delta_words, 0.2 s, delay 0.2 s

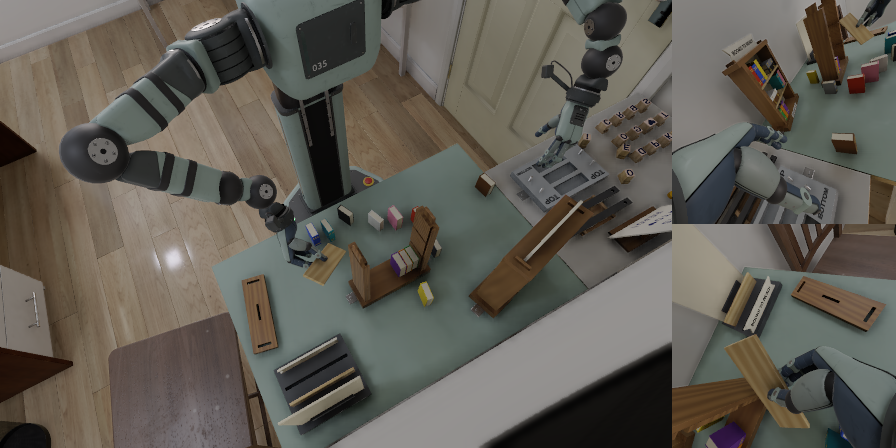R -103 781 313, 90 34 -29, -44 78 -45, 1, tips 12 33 105, 21 46 105, 6 47 105, -8 36 47. L 417 751 565, -30 95 3, 13 1 99, 75, tips 13 5 105, 20 -83 105, 5 -84 105, -8 -34 55. Base. Camera 891, -8 89 46, 100 9 0

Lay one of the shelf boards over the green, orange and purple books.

R right 61 down 3 away 51 tipaway 13 cw 24 tipright 18 close 1t502515494i498492497m499494497r500500500 L right 0 open 1t500500500i499500500m499500500r500500500 B500500500
